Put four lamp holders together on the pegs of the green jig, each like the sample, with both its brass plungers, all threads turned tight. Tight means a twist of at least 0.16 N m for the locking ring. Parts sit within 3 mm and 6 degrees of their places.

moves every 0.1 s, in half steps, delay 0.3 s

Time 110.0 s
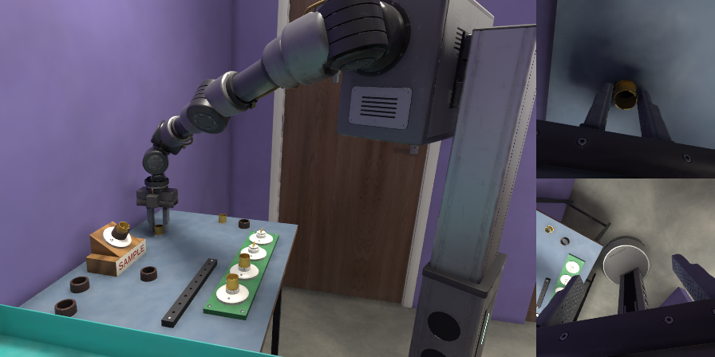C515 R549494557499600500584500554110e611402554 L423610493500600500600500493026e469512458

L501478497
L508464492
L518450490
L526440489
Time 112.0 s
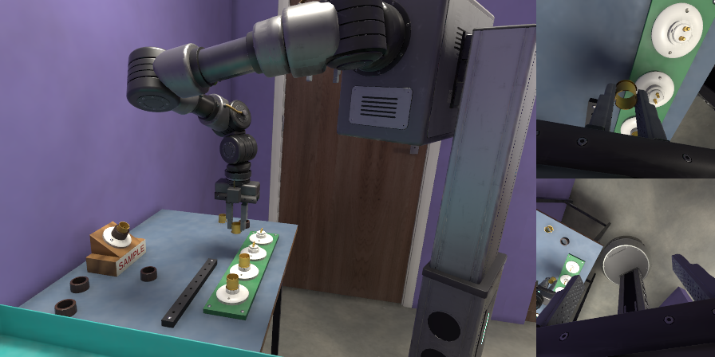C515 R549494557500600500584500554110e611402554 L487593462500600501598501482025e446499424

L510510493
hold
hold
hold
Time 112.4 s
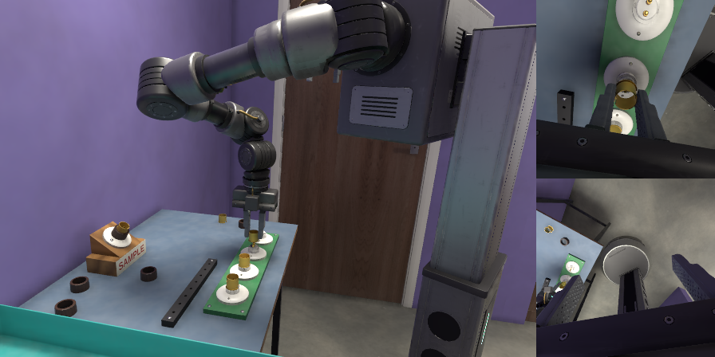C515 R549494557499600500584500554110e611402554 L497596458500600500598500481025e449503429

hold
L501504502
L500508500
L500512500
L500512500
L500512500
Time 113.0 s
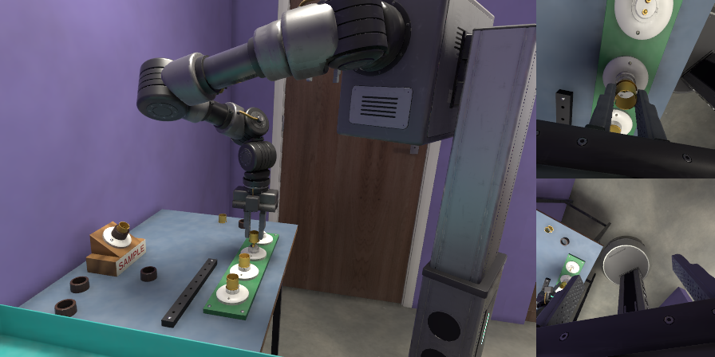C515 R549494557499600500584500554110e611402554 L497596458500600500598500481025e449504429

L500512500
L500512500
L500514500
L500510500
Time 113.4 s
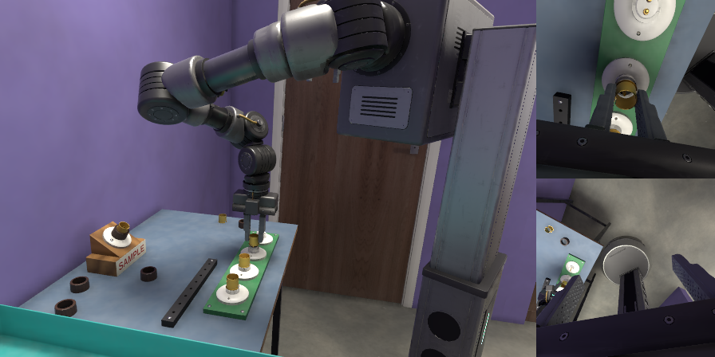C515 R549494557499600500584500554110e611402554 L497599458500600500598500481025e450505429

hold
L500502500
hold
hold
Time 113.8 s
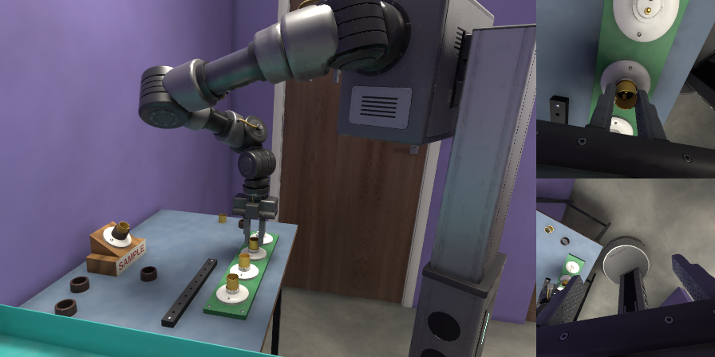C515 R549494557499600500584500554110e611402554 L497601458500600500598500481025e450507428

L500500500
hold
hold
hold
L500500500500500500513
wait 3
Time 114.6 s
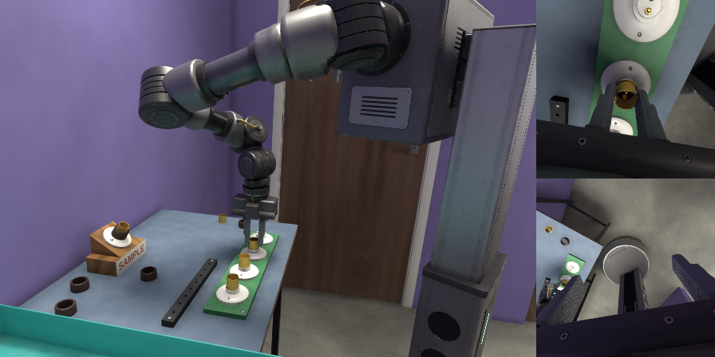C515 R549494557499600500584500554110e611402554 L497601458500600500598500481025e450507428

L500496500
L500484500
L499472503
L495462509500502500500
L491462524500504500508
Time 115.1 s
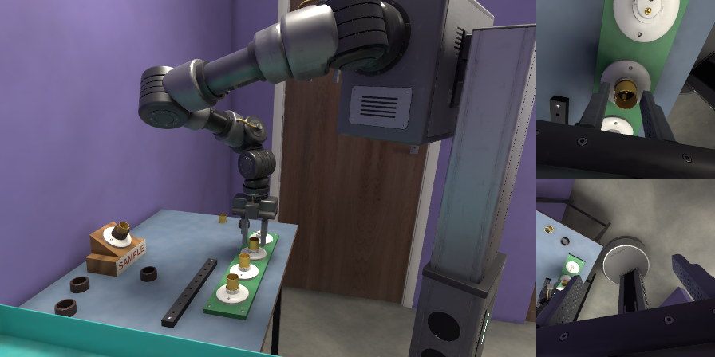C515 R549494557499600500584500554110e611402554 L497601458500600500598500481038e450507428

L479474546500508500500
L469490570500510500500
L458498590500512500500
L452500601500514500500e514480548
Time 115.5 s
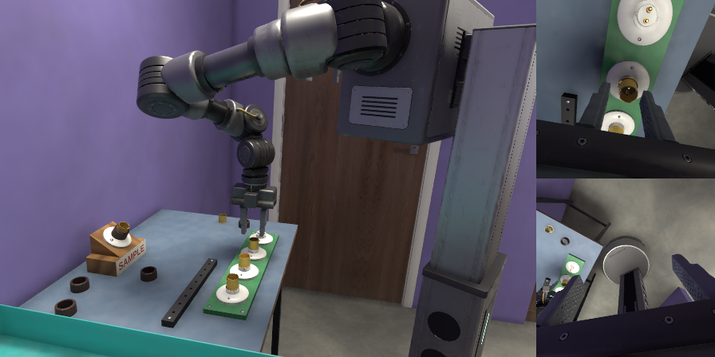C515 R549494557499600500584500554110e611402554 L496594461500600500598500479042e449502430

L450500607500514500500e519480553
L450500607500514500500e523480558
L452498606500516500500
L452500606503516501500
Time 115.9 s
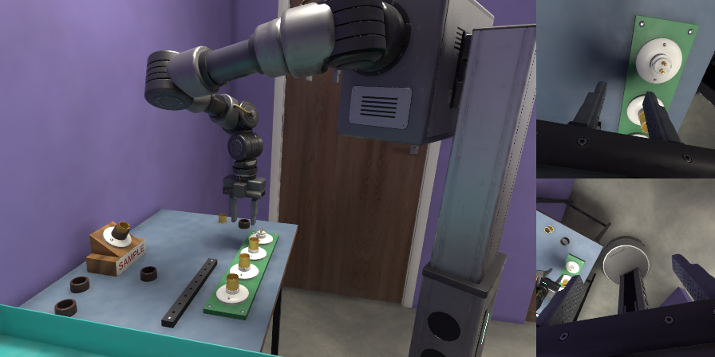C515 R549494557500600500584500554110e611402554 L488594479500600500596500470046e451499437

L451500608503514501500
L450508602501514502500
L456524595501514502500
L463536581501512502500
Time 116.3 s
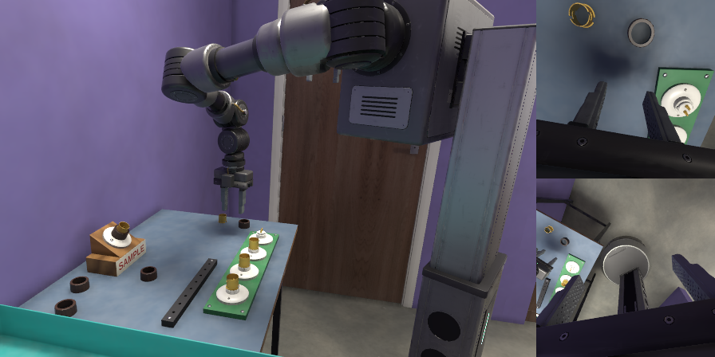C515 R549494557499600500584500554110e611402554 L478594500500600500592500461046e456496449

L474536557501508502500
L483526536
L492516512
hold
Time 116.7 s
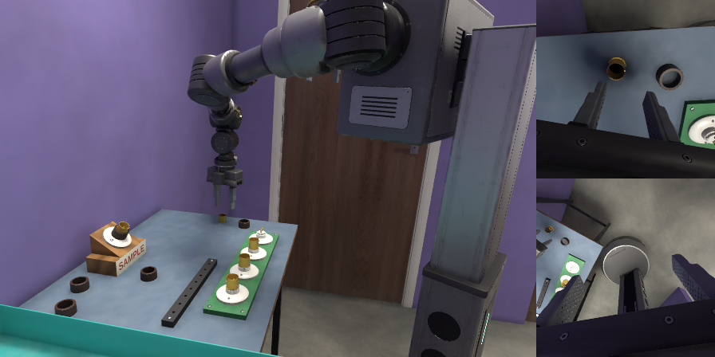C515 R549494557499600500584500554110e611402554 L470598517500600499588499453046e468498463

hold
hold
L500508500
L500518500
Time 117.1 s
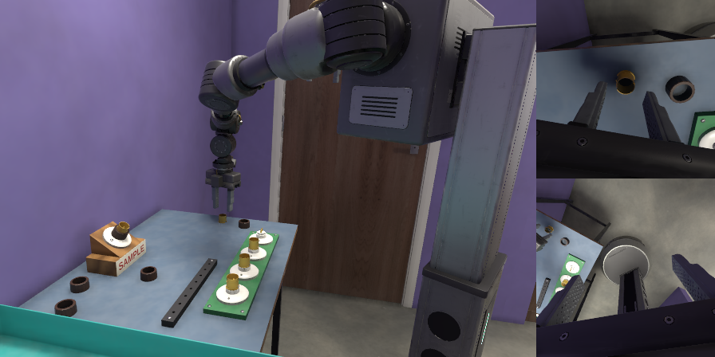C515 R549494557499600500584500554110e611402554 L468601520500600500588500452046e474501468

L502530499
L500534500
L500534500
L500526500
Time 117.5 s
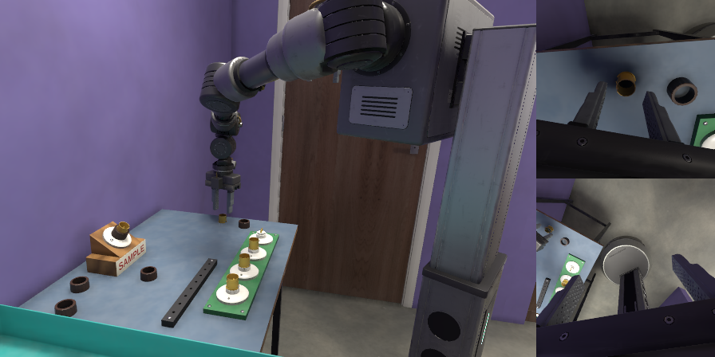C515 R549494557499600500584500554110e611402554 L468603520500600500588500452046e474502468

L502516499
L500506500500502500460
L500502500500502500460
L500502500500500500460
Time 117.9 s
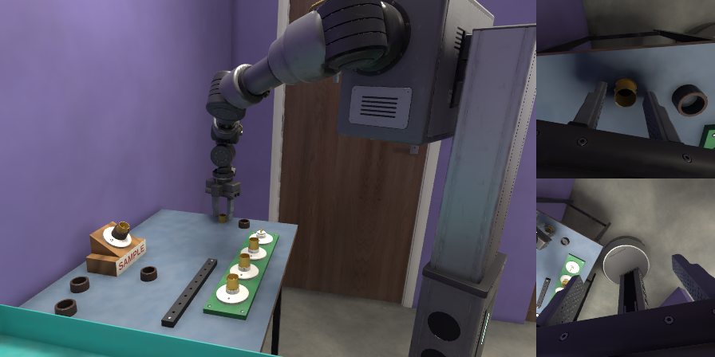C515 R549494557499600500584500554110e611402554 L468609520500600500588500452046e478507469

L500500500500500500460
L500500500500500500472
hold
L502498499
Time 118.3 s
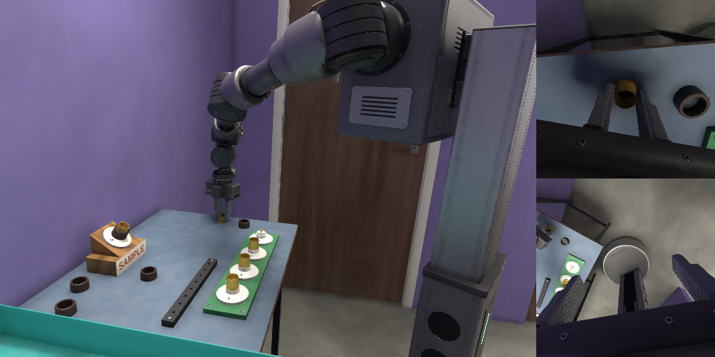C515 R549494557499600500584500554110e611402554 L468610520500600500588500452026e479507470

L502486499
L503468497
L511442484500496500500e450452476
L524426470499492498500e437440460
L542430447499488498500e432450449
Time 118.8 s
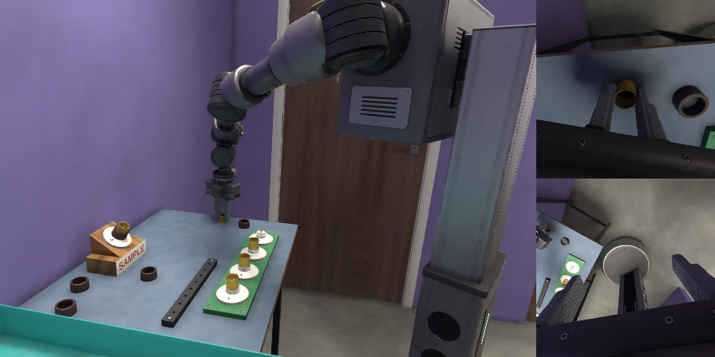C515 R549494557499600500584500554110e611402554 L469609520500600500588500452025e478507469

L560446428499484498500e439472439
L574470414499482498500e450496439
L578488408499480498500e461508445
L580500407499480498500
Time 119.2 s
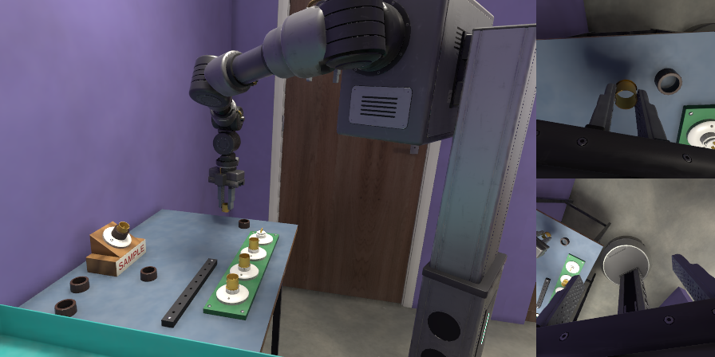C515 R549494557499600500584500554110e611402554 L473597515500600500590500456025e467497463

L580502407500480500500e482512469
L576504413499480498500e491502484
L566508421497482499500e497504493
L549514442497486499500
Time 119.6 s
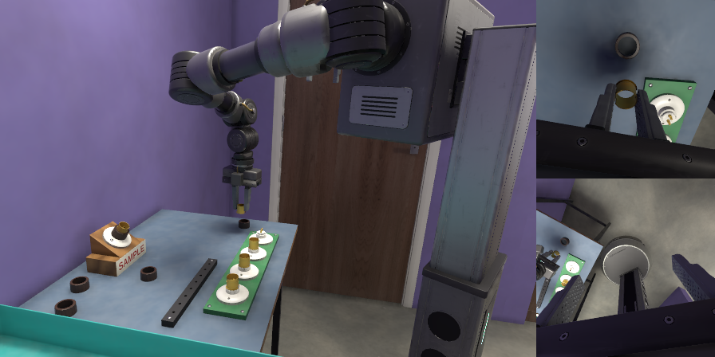C515 R549494557499600500584500554110e611402554 L487593498500600501595500467025e459498452

L532518462
L516516482499496498500
hold
hold
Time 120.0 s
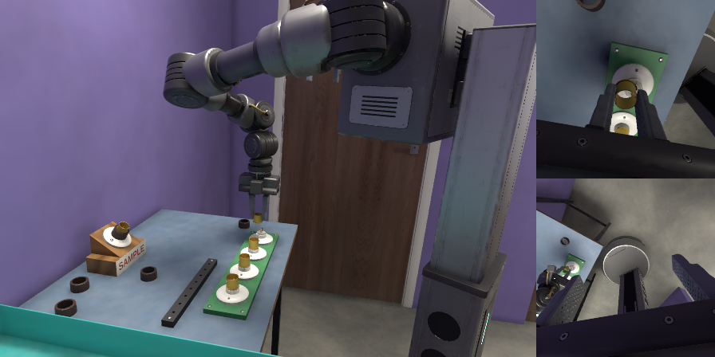C515 R549494557499600500584500554110e611402555 L500594483500600500598500479025e457499449

hold
hold
L500504500
L500508500
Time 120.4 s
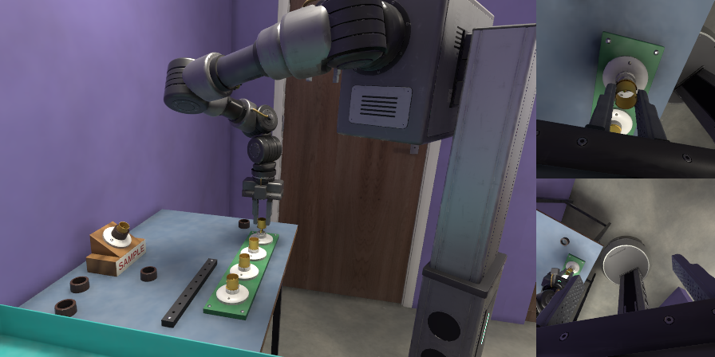C515 R549494557499600500584500554110e611402555 L502596481500600500598500481025e458501448

L499512498
L500512500
L500512500
L500512500
L500512500
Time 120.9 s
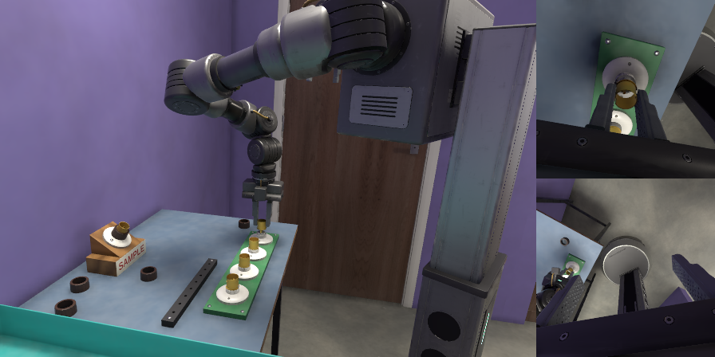C515 R549494557499600500584500554110e611402555 L502597481500600500598500481025e458502448

L500512500
L500512500
hold
hold
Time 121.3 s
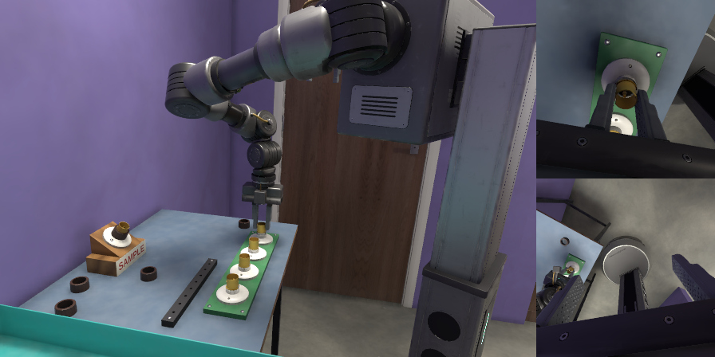C515 R549494557499600500584500554110e611402555 L502600481500600500598500481025e458504448

L500500500
hold
hold
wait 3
L500500500500500500513
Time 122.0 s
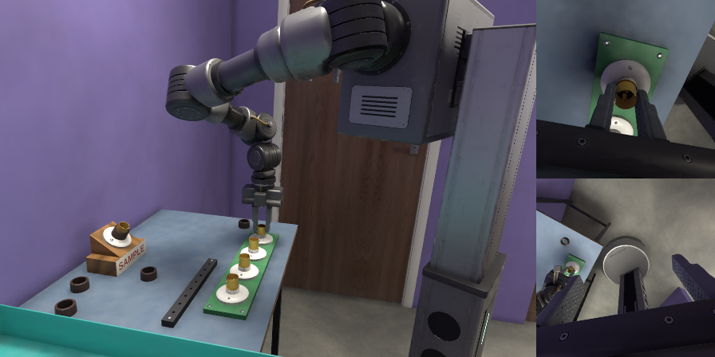C515 R549494557499600500584500554110e611402555 L502601481500600500598500481025e459505448

hold
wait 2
L500496500
L500482500
L497460497
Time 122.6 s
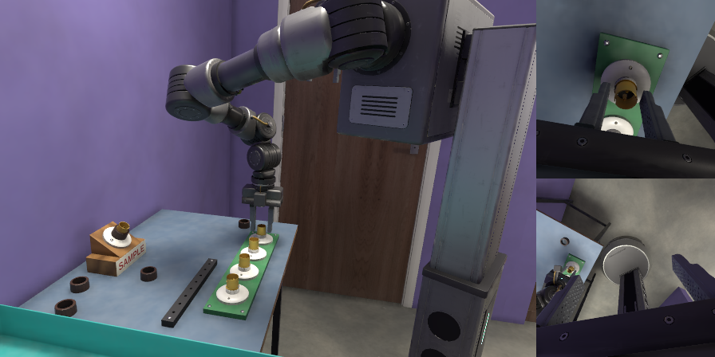C515 R549494557499600500584500554110e611402555 L502601481500600500598500481038e459505448

L488436492501496502500e483444501
L472428480501490502518e470424487
L446442465502480499500e458430453
L423468448502474499500e447458414
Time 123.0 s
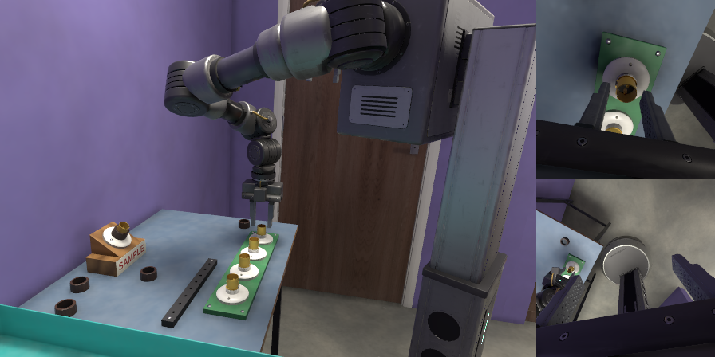C515 R549494557499600500584500554110e611402555 L501596481500600500598500481038e458503448

L403486437504468498500e446474386
L396496432504464498500
L393500429504464500500
L396500430504464500500
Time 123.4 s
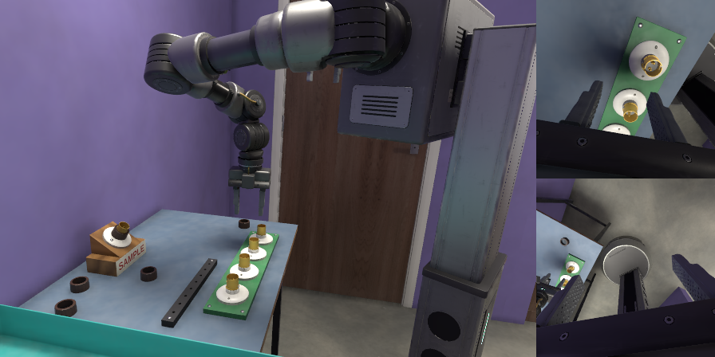C515 R549494557499600500584501554110e611402555 L490586473500600502600500494056e450491439

L394500432505464502500
L394500432503462503500e489484383
L393500429503464501500e498486394
L392500431503464501500e502486399
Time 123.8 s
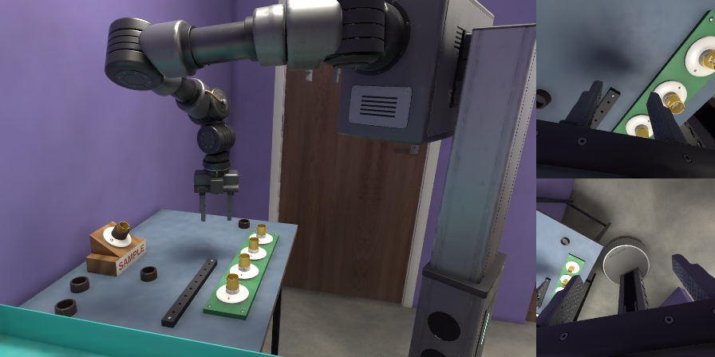C515 R549494557499600500584500554110e611402555 L469586460499600505598500519056e442488414

L392500431505464502500e508490407
L392500431504462505500e510490422
L391498429503462503500e512490427
L394498430503464503500e511494445
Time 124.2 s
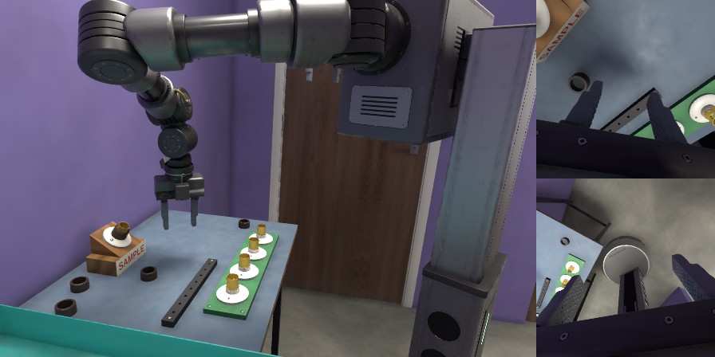C515 R549494557499600500584500554110e611402555 L448586447497600507590500543056e441486392

L394500430503464503500
L394506432502464506500
L395518434502464506500
L404536439502468504500
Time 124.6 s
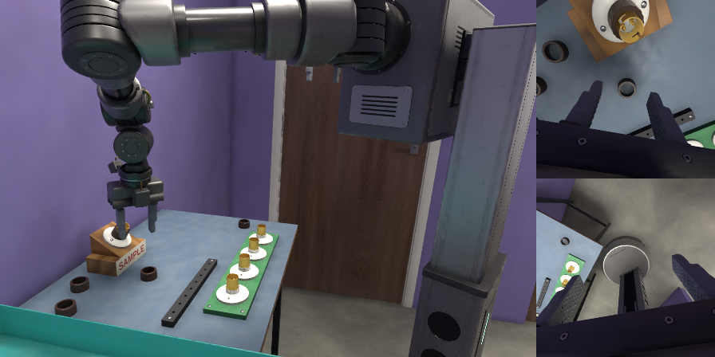C515 R549494557499600500584500554110e611402555 L427586433494599508577500564056e443484378

L427558451501476502500
L449568468502484504500
L476558484502492504500e498530520
L493538494501496502500
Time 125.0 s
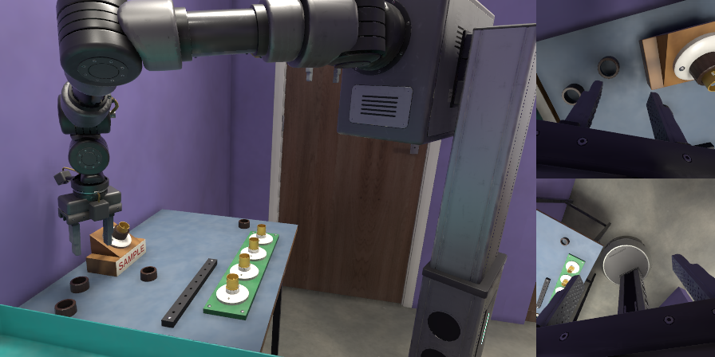C515 R549494557499600500584500554110e611402555 L407591420490599508560500580056e445486374

L501516502
L503506501
hold
hold
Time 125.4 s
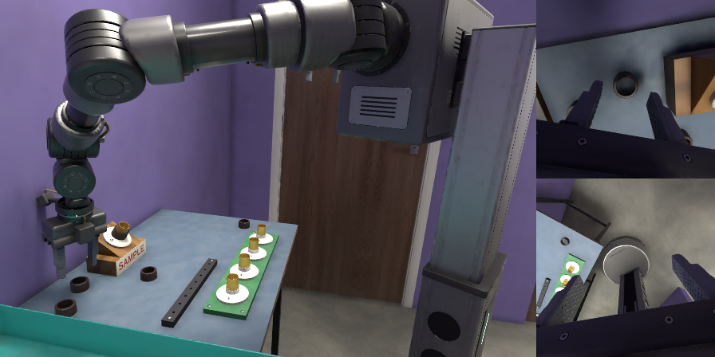C515 R549494557500600500584500554110e611402554 L402601417489599508555500583056e444492378

L500508500
L501518502
L501530502
L499534503
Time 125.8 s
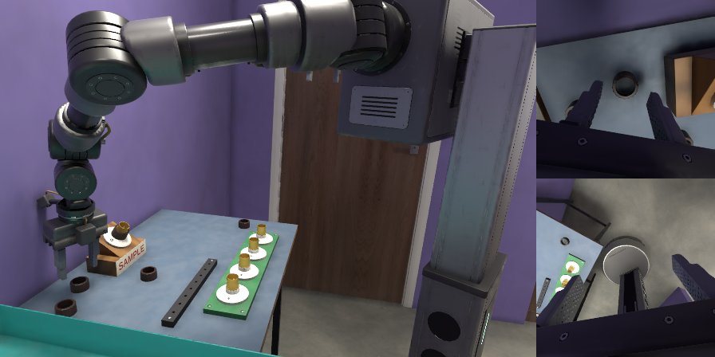C515 R549494557499600500584500554110e611402554 L402601417488599508555500583056e444493378

L500534500
L501526502
L502516499
L498506501500500500460
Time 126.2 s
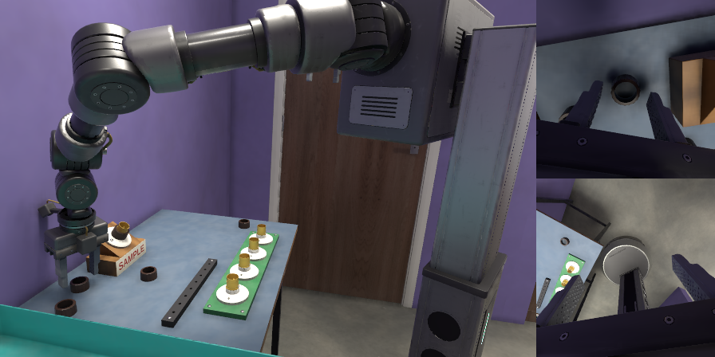C515 R549494557499600500584500554110e611402554 L402607417488599508556500583056e445496380

L500502500500500500460
L500502500500500500460
hold
L500500500500500500460
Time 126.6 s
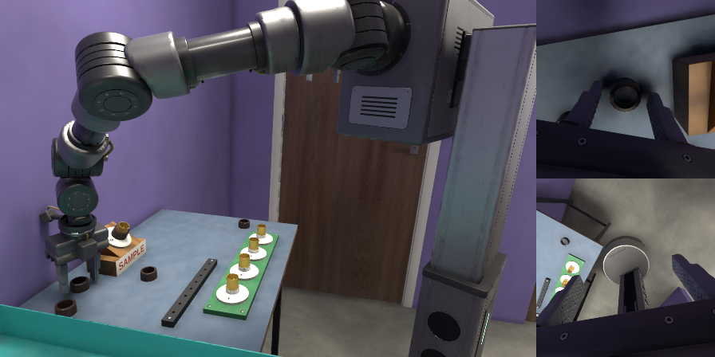C515 R549494557499600500584500554110e611402554 L402610417489599508556500583056e445499382

hold
L500496500
L500486500
L504470500
L519444498500504500500
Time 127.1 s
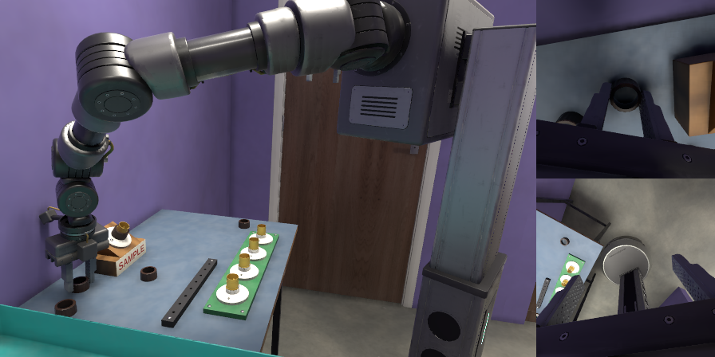C515 R549494557499600500584500554110e611402554 L402610417489599508556500583036e445499382

L538424497500508500500
L566420496500514500500e511442430
L591432493500520500500e516450430
L608458493499522498500
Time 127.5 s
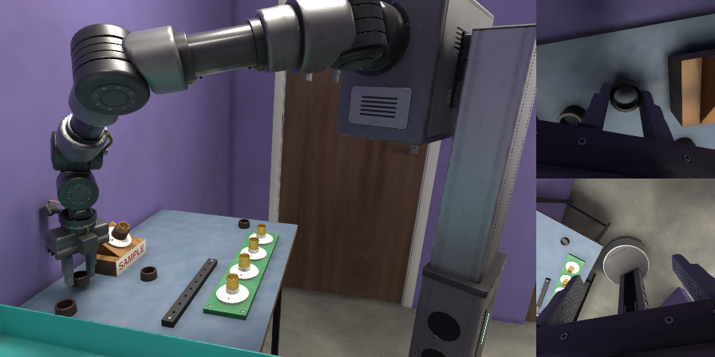C515 R549494557500600500584500554110e611402554 L403605417488599508556500583036e445495379

L617482493499524498500
L621498491499526498500
L621502491501526497500
L622500491501526497500
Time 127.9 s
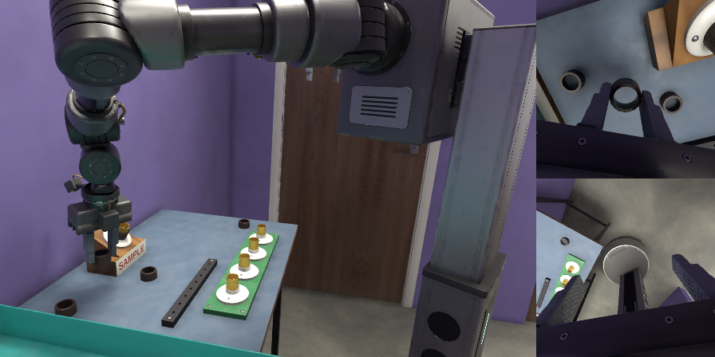C515 R549494557500600500584500554110e611402554 L419591416488599509565501576036e448486365

L622500491499526498500
L622500491500526500500
L621500493500526500500e504508494
L619500492499526498500e499510503
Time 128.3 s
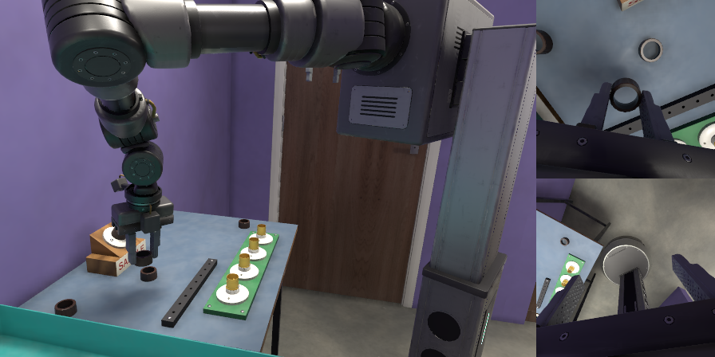C515 R549494557500600500584500554110e611402554 L442591415491599511577500563036e451486357

L617500493499524498500e496518511
L610504492501522497500e497522514
L597506493502520499500e498528520
L572514495500516500500e495530518
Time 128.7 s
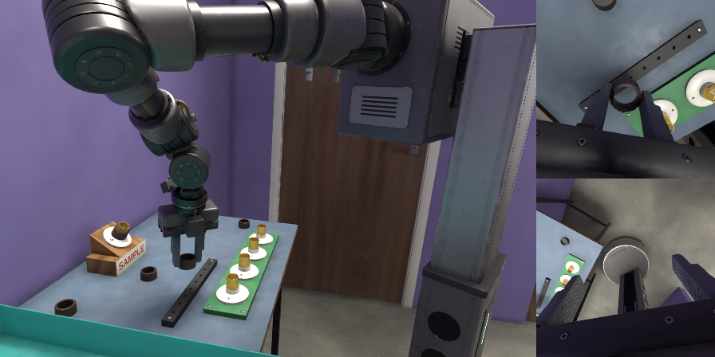C515 R549494557499600500584500554110e611402554 L466591413492599512587501549036e452488355

L547518497500510500500
L522514499
hold
hold
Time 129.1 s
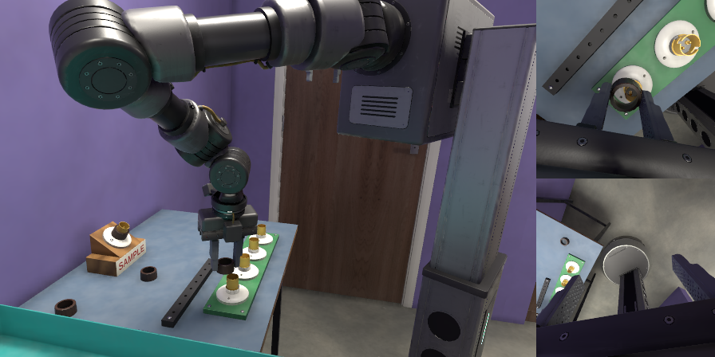C515 R549494557499600500584500554110e611402554 L485592411495599513593500536036e452493359

hold
L500502500
L500506500
L498512501
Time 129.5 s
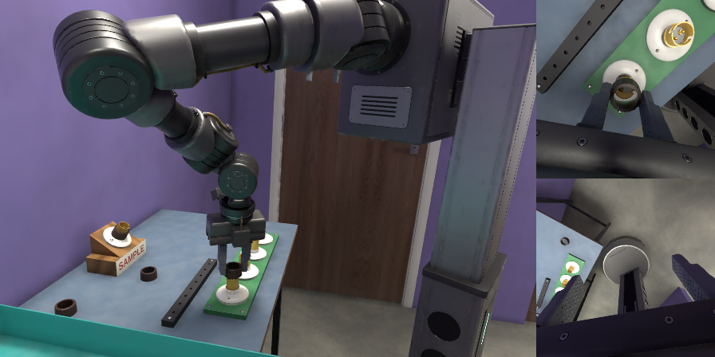C515 R549494557499600500584500554110e611402555 L488594411495599513594500535036e452495360

L498512501
L500512500
L500512500
L500512500
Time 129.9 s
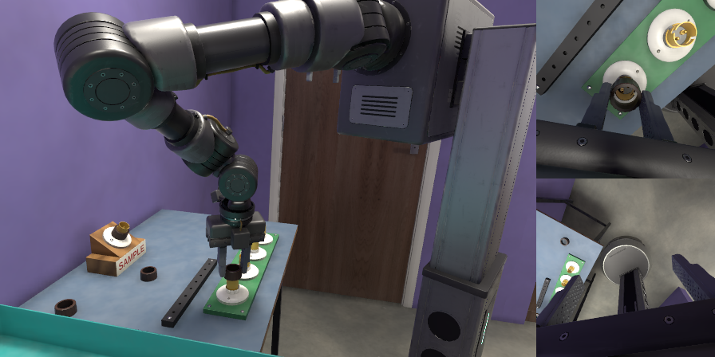C515 R549494557499600500584500554110e611402555 L487596411495599513594500535036e452496360

L500512500
L502512499
L500512500
L500512500
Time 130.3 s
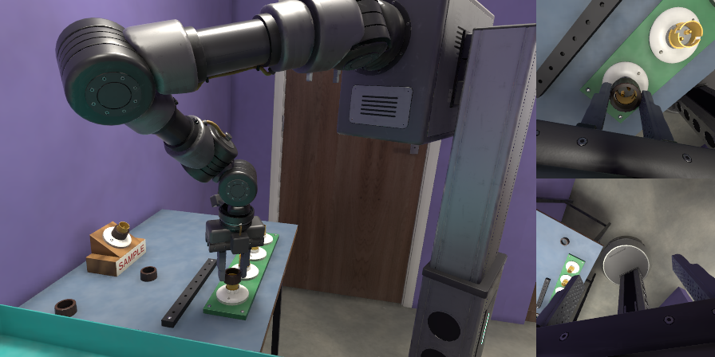C515 R549494557499600500584500554110e611402555 L487598411495599513594500535036e452497360

L500512500
L500512500
L500512500
L501508502
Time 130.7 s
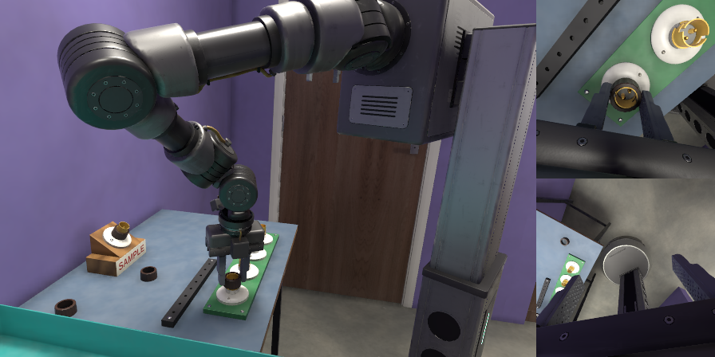C515 R549494557499600500584500554110e611402555 L487601411495599513594500535036e452498360

L500498500
hold
hold
hold
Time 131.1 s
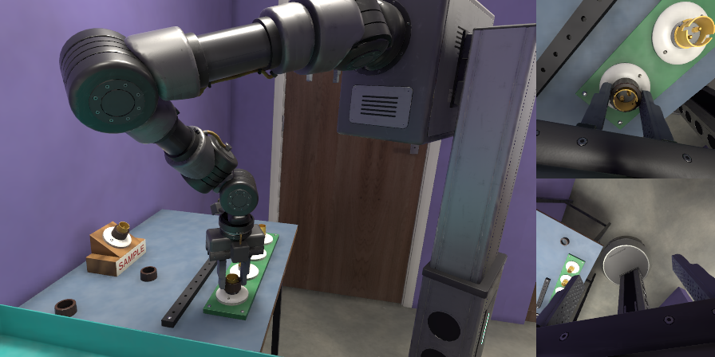C515 R549494557499600500584500554110e611402555 L487602411495599513594500535036e453500360

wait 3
L500498500
L500496500
hold
L498498501
L498500501
